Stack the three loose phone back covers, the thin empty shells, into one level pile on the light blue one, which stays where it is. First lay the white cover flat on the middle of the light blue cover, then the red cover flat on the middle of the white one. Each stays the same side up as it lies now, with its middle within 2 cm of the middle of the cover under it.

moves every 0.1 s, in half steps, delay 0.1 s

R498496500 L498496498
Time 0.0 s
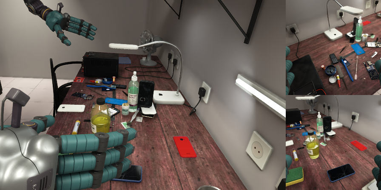C526 R472579349540530587591498459202t500381732i537616735m500616735r463616735e386456252 L414562568586540468460513409202t500620732i537383734m500383734r463383734e301432551

Rr500504499
Rr500517493
R498498498r500528487
Rr500537478
Rr500527482
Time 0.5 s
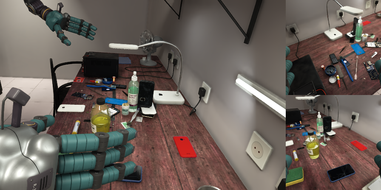C526 R472579349540530587591498459202t500381732i537616735m500616735r463645722e386456252 L414562568586540468460513409202t500620732i537383734m500383734r463383734e301432551

Rr500518486
Rr500510492
hold
hold
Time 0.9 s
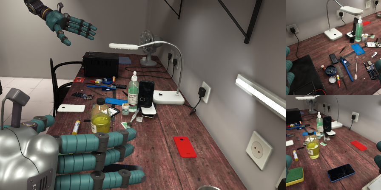C526 R472579349540530587591498459202t500381732i537616735m500616735r463665706e386456252 L414562568586540468460513409202t500620732i537383734m500383734r463383734e301432551

Lr500497499
Lr500483493
Lr500472487
Lr500463478
hold
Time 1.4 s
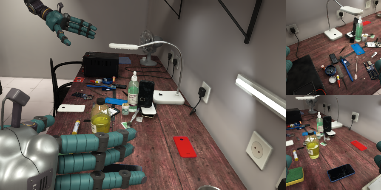C526 R472579349540530587591498459202t500381732i537616735m500616735r463665706e386456252 L414562568586540468460513409202t500620732i537383734m500383734r463355722e301432551

Lr500481485
hold
hold
L498498496t500499500i500501500m500501500
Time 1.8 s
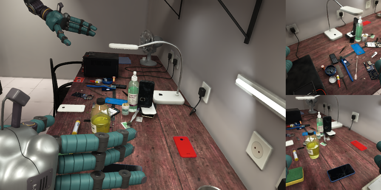C526 R472579349540530587591498459202t500381732i537616735m500616735r463665706e386456252 L414562568586540468460513409202t500620732i537383734m500383734r463337707e301432551

L500506482500498504500t500494500i500506500m500506500
L501516462500494508500t500488500i500512500m500512500
L505524440502490512500t500489500i500512500m500512500
L503532426502490516500t500491500i500511500m500511500
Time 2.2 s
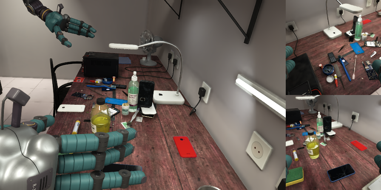C526 R472579349540530587591498459202t500381732i537616735m500616735r463665706e386456252 L414566562585544472463512408186t500609732i537395735m500395735r463336707e301429550

L505540412500488520500t500493500i500511500m500511500
L506544406500486524500t500494500i500511500m500511500
L506546400500486524500t500494500i500511500m500511500
L506544400500488524500t500493499i500511500m500511500
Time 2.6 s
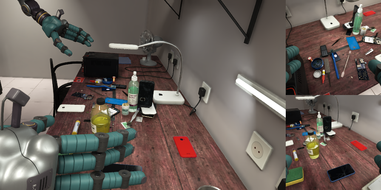C526 R472579349540530587591498459202t500381732i537616735m500616735r463665706e386456252 L416576543580556481472507404164t500601733i537408735m500408735r463336707e303425547

L506542406500490522500t500492499i500511500m500511500
L505538412500490522500t500491500i500511500m500511500
L505538416500490520500t500491500i500512500m500512500
L505536418500490520500t500490500i500512500m500512500
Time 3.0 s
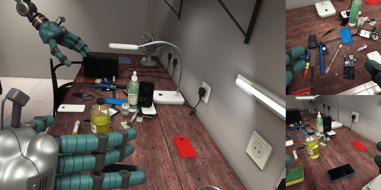C526 R472579349540530587591498458202t500381732i537616735m500616735r463665706e386456252 L417586525573567487480503402141t500592732i537422735m500422735r463336707e313424545

L505538420500490520500t500490500i500512500m500512500
L507536422500490520500t500490500i500512500m500512500e603496466
L507536424502490520500t500490500i500512500m500512500e603500462
L505532434502492518500t500489500i500512500m500512500e601500456
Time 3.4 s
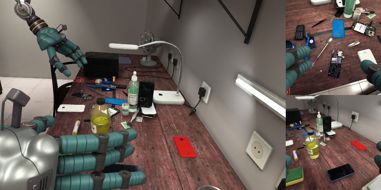C526 R472579349540530587591498458202t500381732i537616735m500616735r463665706e386456252 L419594508565576492488500401115t500580732i537437735m500437735r463336707e333424539

R498496500 L503528442502492516500t500489500i500512500m500512500e593498454
L503524452500492514500t500489500i500512500m500512500e583500455
L503524452500494514500t500489500i500512500m500512500e585498447
L505522456500494512500t500488500i500505500m500505500e595494430
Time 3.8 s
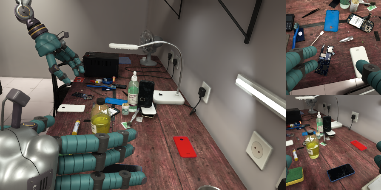C526 R472579349540530587591498458202t500381732i537616735m500616735r463665706e386456252 L419601497557582495493499400088t500568732i537452735m500452735r463336707e350424531

L505520462502494512500t500488500i500505500m500505500e603488412
L503516466502494510500t500488500i500504500m500504500e602486402
L503514468502494510500t500488500e598488394
L503516468502494510500t500488500e592492387
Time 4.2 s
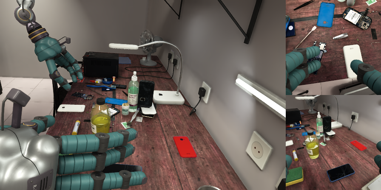C526 R472579349540530587591498458202t500381732i537616735m500616735r463665706e386456252 L420606489552586497497499400068t500554732i537457735m500457735r463336707e369422513

L505516468502494510500t500497499i500504499m500504499r500501501e588496381
L505520464502494510500t500498500i500501500m500501500r500499500e586502371
L507522462502494512500t500498500e584506359
L505526460504492512500t500491498i500504499m500504499r500505505e578512353
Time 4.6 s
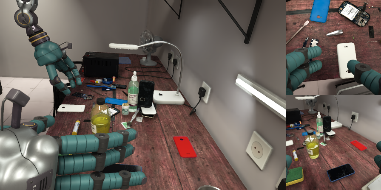C526 R472579349540530587591498458202t500381732i537616735m500616735r463665706e386456252 L421610482546589499501498400061t500549732i537459735m500459735r463335706e385422491

L505526460504492512500t500498500i500499500m500499500r500501500e568516357
L503534460504490514500t500498500e560526357
L505542462502490516500r500496497e554534363
L502546474502492512500r500496497e546542387
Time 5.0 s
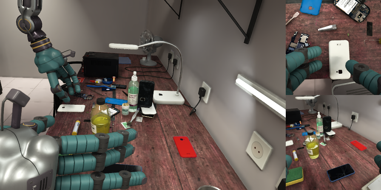C526 R472579349540530587591498458202t500381732i537616735m500616735r463665706e386456252 L422618473537593502508499400058t500545732i537459734m500459734r463342712e398427465

L500538490e535544421
L498522500r500497497
L496506502502500500500
hold
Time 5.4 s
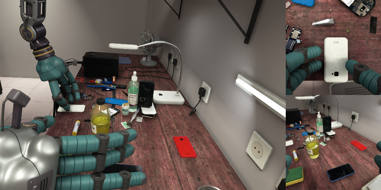C526 R472579349540530587591498459202t500381732i537616735m500616735r463665706e386456252 L422624472534594503510500400058t500545732i537458734m500458734r463337708e402433455

hold
L498498500
hold
hold
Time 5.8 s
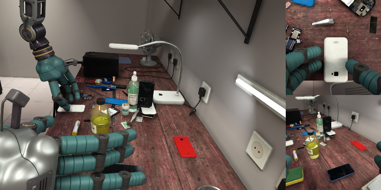C526 R472579349540530587591498459202t500381732i537616735m500616735r463665706e386456252 L422624472534594504510500400058t500545732i537458734m500458734r463336707e402432454

L496496504
hold
hold
hold
L498498500
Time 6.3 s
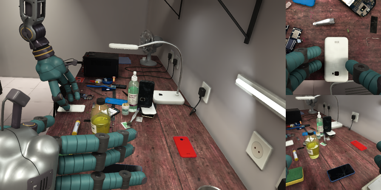C526 R472579349540530587591498459202t500381732i537616735m500616735r463665706e386456252 L422624472534594504510500400058t500545732i537458734m500458734r463336707e402432454

L496502498e504508492
L496506498e508514484
L496508498e508518480
L498508500498500500500e508518480
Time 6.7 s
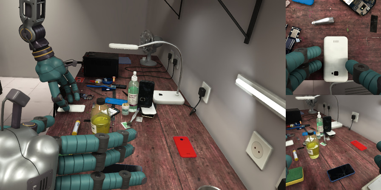C526 R472579349540530587591498459202t500381732i537616735m500616735r463665706e386456252 L421625471534594504510500400058t500545732i537458734m500458734r463336707e403434452

L498508500e508520478
L498508500e510518474
L498498502e500502502
R498498502 L498496502e498498510
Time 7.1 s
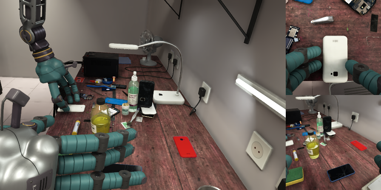C526 R472579349540530587591498459202t500381732i537616735m500616735r463665706e386456252 L421626471534594503510499400058t500544732i537458734m500458734r463336707e404436450

Le500500506
hold
hold
hold
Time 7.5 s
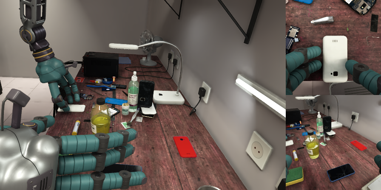C526 R472580349540530587591498459202t500381732i537616735m500616735r463665706e386456252 L421626471534594503510500400058t500544732i537458734m500458734r463336707e404435451

L498498500
L498500496e504508480
L498502494e506512470
L498498502e500502506
Le500498518
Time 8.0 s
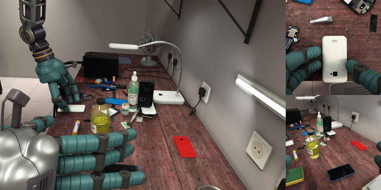C526 R472579349540530587591498459202t500381732i537616735m500616735r463665706e386456252 L421626471534594503510500400058t500544732i537458734m500457734r463336707e404436449

L498498506
hold
hold
hold
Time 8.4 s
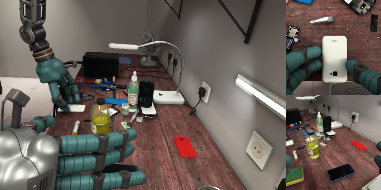C526 R472579349540530587591498459202t500381732i537616735m500616735r463665706e386456252 L421626471534594503510500400058t500544732i537458734m500458734r463336707e404435450

hold
L498498500
L498498498t500501500
hold
Lt500501501
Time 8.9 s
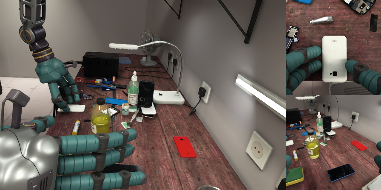C526 R472580349540530587591498459202t500381732i537616735m500616735r463665706e386456252 L421626471534594503510500400058t500544732i537458734m500458734r463336707e404435450

L498498500t500501501
hold
Lt500498500i500503500m500503500
Lt500492500i500508500m500508500
Lt500487500i500512500m500512500
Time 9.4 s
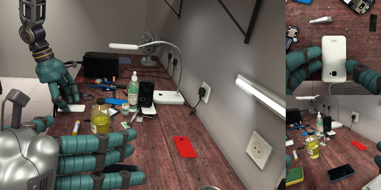C526 R472580349540530587591498459202t500381732i537616735m500616735r463665706e386456252 L421626470534594503510499400053t500543732i537461734m500461734r463336707e404435450

Lt500487500i500512500m500512500
Lt500497499i500501500m500503500
Lt500492498i500504499m500508498r500507506
Lt500489496i500506498m500511497r500510508
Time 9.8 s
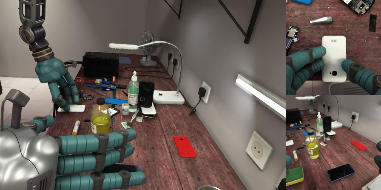C526 R472579349540530587591498459202t500381732i537616735m500616735r463665706e386456252 L421626471534594503510499400041t500535732i537470734m500466735r463337708e404435450

Lt500488497i500508498m500512497r500510508
L498498502r500510508
Lr500510507
L498500502r500511507
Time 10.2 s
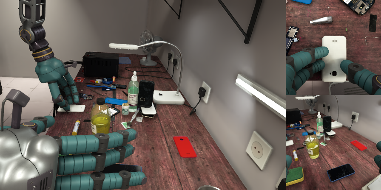C526 R472580349540530587591498459202t500381732i537616735m500616735r463665706e386456252 L421625471534594503510500400037t500532732i537477733m500467735r463351719e404435449

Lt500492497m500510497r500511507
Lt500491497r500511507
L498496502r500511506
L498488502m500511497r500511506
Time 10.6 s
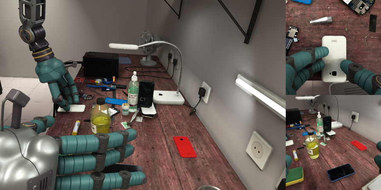C526 R472580349540530587591498459202t500381732i537616735m500616735r463665706e386456252 L421625471534594503510500400037t500532731i537477732m500466735r463365727e404435449

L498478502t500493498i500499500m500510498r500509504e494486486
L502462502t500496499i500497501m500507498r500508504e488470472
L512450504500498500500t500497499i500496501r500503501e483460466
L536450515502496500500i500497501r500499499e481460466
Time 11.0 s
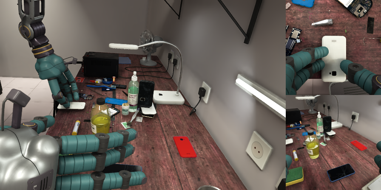C526 R472579349540529587591498459202t500381732i537616735m500616735r463665706e386456252 L422620471534594503510499400037t500531731i537476733m500466735r463374732e402431447

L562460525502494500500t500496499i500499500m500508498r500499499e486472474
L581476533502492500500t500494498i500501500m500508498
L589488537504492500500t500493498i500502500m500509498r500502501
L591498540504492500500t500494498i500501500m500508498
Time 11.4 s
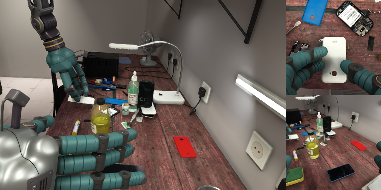C526 R472580349540530587591498459202t500381732i537616735m500616735r463665706e386456252 L438614477533594506516501401037t500532732i537475733m500467735r463374731e399424445

L591498538504494498500t500493498i500501500m500509498e508518522
L589500539504494498500i500502499m500510497r500501501e510524524
L589502537504494498500t500492497m500511497
L585510541504492496500
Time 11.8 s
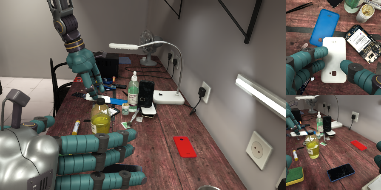C526 R472580349540530587591498458202t500381732i537616735m500616735r463665706e386456252 L457615485531594510520504402037t500531731i537476733m500466736r463375732e400428453

L579516541502494496500
L563524539500496496500
L547526535498496496500
L530524526
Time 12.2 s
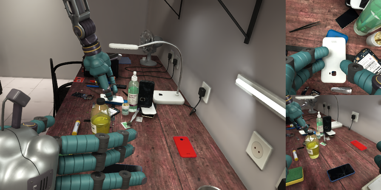C526 R472580349540530587591498459202t500381732i537616735m500616735r463665706e386456252 L470619493531594513524505403037t500531731i537477732m500466736r463375732e401434462

L520516516498498496500
L508506508
hold
L496498502t500495498i500498500m500509497r500501500
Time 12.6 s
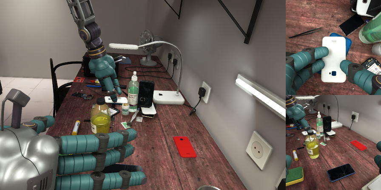C526 R472579349540530587591498459202t500381732i537616735m500616735r463665706e386456252 L474622496532594512526504403037t500531731i537477732m500466736r463375732e402439469

Lt500498499i500496501m500507498r500500499
Lr500497498
Li500498501r500494498
Lr500494498
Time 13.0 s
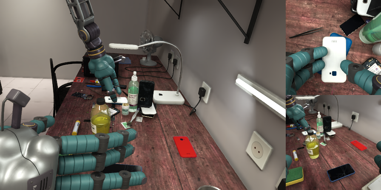C526 R472580349540530587591498459202t500381732i537616735m500616735r463665706e386456252 L474622496532594512526504403037t500532731i537473733m500467735r463373731e402439468

L498498498
hold
hold
hold
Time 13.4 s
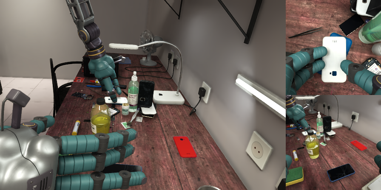C526 R472580349540530587591498459202t500381732i537616735m500616735r463665706e386456252 L474622496532594512526504403037t500532731i537473734m500467735r463370730e403439468

L498498502
L500500504
L502502506r500499499
L504504506
L502506504
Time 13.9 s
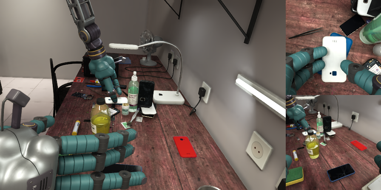C526 R472580349540530587591498459202t500381732i537616735m500616735r463665706e386456252 L475623497532594512525504403037t500532731i537473734m500467735r463369729e403440469

L500506502
L498506502
L496494502t500496499
L496494502r500501501
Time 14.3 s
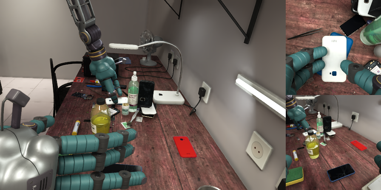C526 R472580349540530587591498459202t500381732i537616735m500616735r463665706e386456252 L475624497532594512526504403037t500532731i537473734m500467735r463369729e403441469

Lr500502501
hold
hold
hold
R512500512498504504500t500504500i500496500m500496500 Lt500497499r500499500
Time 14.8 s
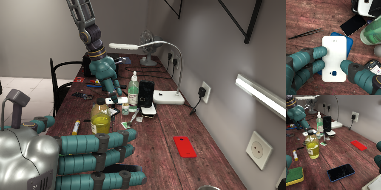C526 R472580349540530587591498459202t500381732i537616735m500616735r463665706e386456252 L475624497532594512526504403037t500532731i537473734m500467735r463371730e403441469

R530506526494510508500t500510500i500490500m500490500 L498494500t500502500i500495501m500501499r500487493
R549510543492516510500t500512500i500489500m500489500 Lt500509500i500488501m500494499r500478487
R561514547490520514500t500510500i500489500m500489500 L498494502t500512501i500486501m500491500r500478486
R571516555488524516500t500508499i500489499m500489499 L498494502m500491500r500479485
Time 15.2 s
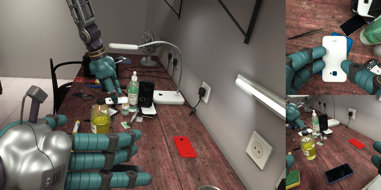C526 R479581353544534583588501453188t500390732i537607735m500607735r463665706e389456254 L475623497532594512526504403039t500534731i537468734m500467735r463359724e403441469

R577516561486528518500t500506499i500489499m500489499 L498492502i500495500r500484488
R567516555486524516500t500506500i500489500m500489500 L496490500
R553512543488520512500t500507500i500488500m500488500 L496486500
R545508533490518510500t500508500i500487500m500487500e512544500 L496482498
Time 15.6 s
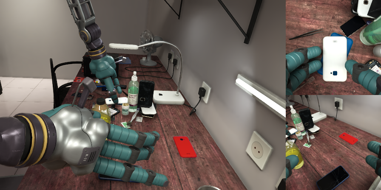C526 R496587365552547571578508438163t500399732i537591735m500591735r463665706e396459259 L475622497532594512526504403058t500544732i537458735m500458735r463336707e402439469

R541508535490516510500t500509500i500488500m500488500e522530512 L492482494
R541508535492516510500t500509500i500488500m500488500e549492549 L484486486500502500500
R541510537492516508500t500509500i500495500m500495500e569464579 L478490480502504498500
R545510533490516508500t500510500i500495500m500495500e574448597 L476488478502504498500
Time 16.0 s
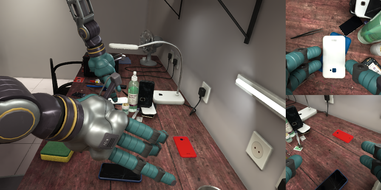C526 R505590373555555563570510429138t500409732i537576734m500576734r463665706e403460266 L473619494533594512525504403058t500544732i537458735m500458735r463337708e402436464

R546510531490516510500t500511500i500496500m500496500 L468482477502504500500
R547510537490516512500t500511500i500496500m500496500 L458474481502506500500
R549510539488518512500t500501500i500499500m500499500 L448468485504506498500
R551512541488518512500t500505500i500494500m500494500r500498502 L444464489502506500500
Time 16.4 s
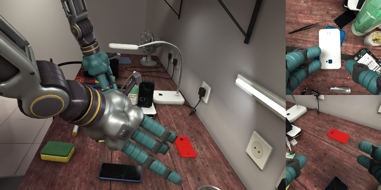C526 R515594380557562554562512422122t500421732i537572734m500572734r463665706e416451286 L467615490535593512521505402058t500544732i537458735m500458735r463337708e401431452

R553514541486520512500t500501499i500499500m500499500r500499500e563460653 L440460497502508500500
R553518545486520512500t500505499e555466659 L438458509502510502500
R553518547486520512500t500505500r500501499 L436458517500508502500
R553520545486520512500t500507500i500495500m500495500r500502498 L443460531498508504500e471458560
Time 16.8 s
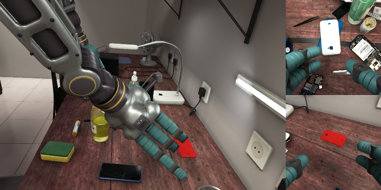C526 R526599388557570543551511415118t500424732i537570734m500570734r463658712e426446312 L455607490537592511515506401058t500544732i537458735m500458735r463337708e397422447

R553520545486520512500t500502500i500501500m500501500r500504496 L447462541498508504500e467456585
R553522547486522514500i500501500m500501500r500506494 L451462551496508504500e460458599
R557524549486524514500t500499500r500506494 L451462559496508504500e450458611
R561526553484526514500r500506494 L451460569496508504500e440460627
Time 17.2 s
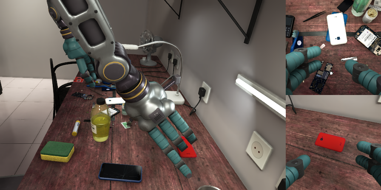C526 R538605396553579531538510408114t500427732i537570734m500570734r463658712e432447343 L445599498536593508509505401058t500544732i537458735m500458735r463337708e389413462

R559530551484524514500r500506494 L453462573496508504500
R553530547484524512500r500507494 L457464571496510504500
R547532539486522510500r500507494e500586618 L459466571496510504500
R535528533488520508500e501586582 L465464571496508502500e420482617
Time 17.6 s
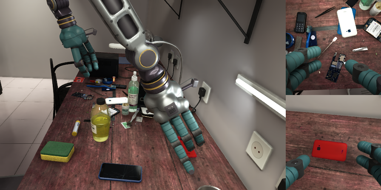C526 R548612404548586517523507403115t500427732i537570734m500570734r463658712e433455364 L437593511535594504503503400058t500544732i537458735m500458735r463337708e379406479

R524526518490516506500r500503497e501580554 L467466569496508500500e449490567
R516526510492512504500e499576540 L467470561496508500500e476496530
R510528504496508500500e502566520 L463468571498508502500e486498518
R504528500e504552502 L463462585498510502500e490500514
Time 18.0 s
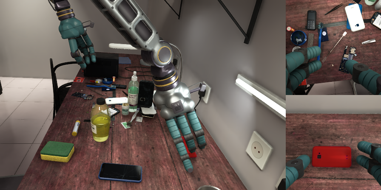C526 R554619410542591505511501401115t500427732i537570734m500570734r463664707e433473376 L429586527535594499496501400058t500544732i537458735m500458735r463337708e364402496

R500518496500500496500e502534496 L463464585498510502500e500504510
R498506496e502522496 L469470573498508502500e506510506
L481476554500506500500e508510506
L487482538502504500500e508510502
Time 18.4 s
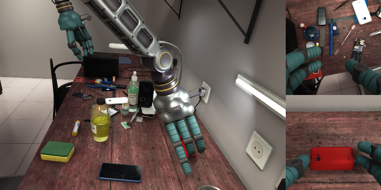C526 R555623410543590505510500401115t500427732i537570734m500570734r463664707e433476375 L422579544534594495489499401058t500544732i537458735m500458735r463337708e362402499

L494488520
hold
hold
hold
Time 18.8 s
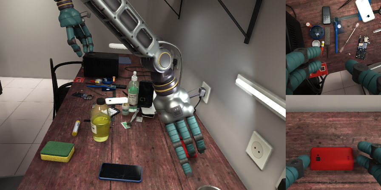C526 R555623410543590505510500401115t500427732i537570734m500570734r463664707e433475375 L421578547534594495488499401058t500544732i537458735m500458735r463337708e362402499

hold
hold
hold
R496494496 L498494496
hold
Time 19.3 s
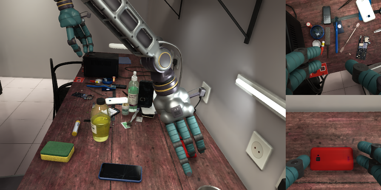C526 R555623410543590505510500401115t500427732i537570734m500570734r463664707e433475375 L421578547534594495488500401058t500544732i537458735m500458735r463337708e362401499

hold
R496496498
L500496498
hold
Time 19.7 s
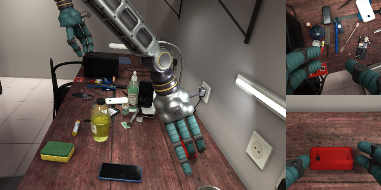C526 R555622410543590505510500401115t500427732i537570734m500570734r463664707e433475375 L421578547534594495488500401058t500544732i537458735m500458735r463337708e362401499

R496500498
R494504500
R492508500500502500500e502524498
R492508500e502524498
